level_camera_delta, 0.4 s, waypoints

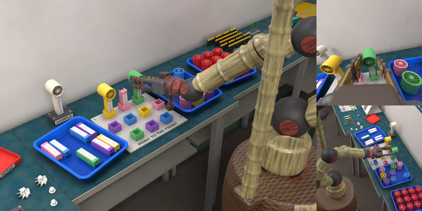R -79 739 1217, -67 27 69, 74 17 65, 47. Base. Camera 1660, -1 58 82, 100 1 0

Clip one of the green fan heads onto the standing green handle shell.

R499494500500500499491 B500500500
